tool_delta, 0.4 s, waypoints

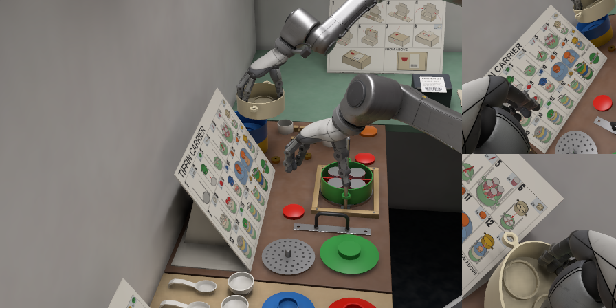R 43 759 1495, -1 100 0, -99 -1 -11, 91, tips 11 5 137, 25 112 135, 6 112 136, -11 113 131. L 140 687 1016, 0 100 0, 80 0 -59, 104, tips 9 10 133, 25 -112 135, 6 -113 135, -11 -113 131. Base. Camera 950, -4 53 85, 100 7 0

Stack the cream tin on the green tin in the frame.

R583452459501501498513t495458483i500500501m502524492r495513495 L499500501 B500500500
